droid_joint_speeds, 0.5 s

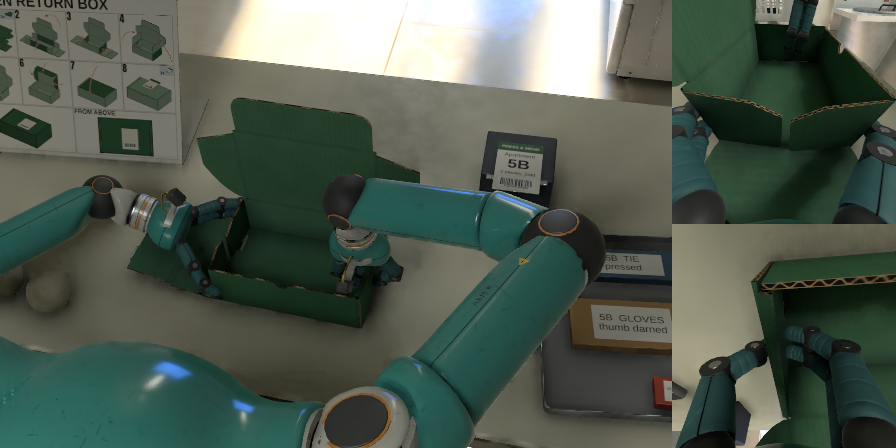R joints 107 57 -86 110 74 -75 -8, 516 -122 36, 21 -3 -98, 4 100 -2, 5, tips 0 -14 141, 12 8 142, -12 8 142. L joints 59 55 -39 82 133 -58 2, 532 104 34, 1 -94 -34, -100 0 -2, 126, tips 0 90 135, 12 -88 137, -12 -84 139. Torso joints 381. Base. Camera -245 -333 1061, 63 21 -75, 25 -97 -6

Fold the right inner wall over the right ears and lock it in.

[0.02, 0.00, -0.01, 0.01, -0.01, -0.05, 0.02, 1.00, 0.000, 0.014, -0.006, 0.000, -0.013, -0.004, 0.000, -0.016, -0.005, 0.00, 0.00, 0.00, 0.00, 0.00, 0.00, 0.00, 0.00, 0.000, 0.000, 0.000, 0.000, 0.000, 0.000, 0.000, 0.000, 0.000, 0.000, 0.000, 0.000, 0.000]
